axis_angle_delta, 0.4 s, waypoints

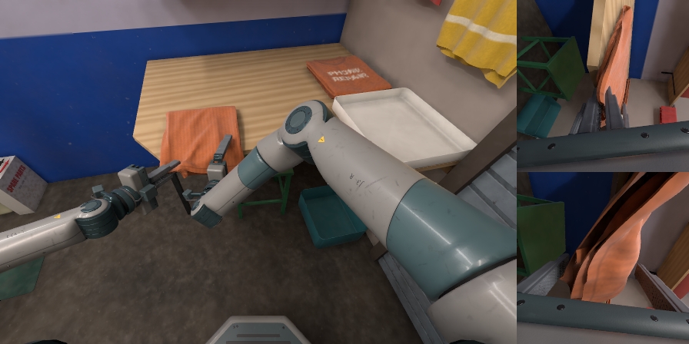R 687 100 778, 98 -14 -17, 17 3 98, 125. L 604 262 812, 87 -41 -28, 33 6 94, 8. Base. Head 0 50. Camera 131 3 1349, 64 0 -77, 0 -100 0

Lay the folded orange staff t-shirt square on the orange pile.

right position: -1.9 -0.5 0.6; rotation: -0.71 0.71 -0.01 0.1; gripper: 11.5
left position: 0.0 0.0 -0.1; rotation: 0.47 0.87 -0.10 0.4; gripper: 0.5
base: 0.0 0.0 0.0
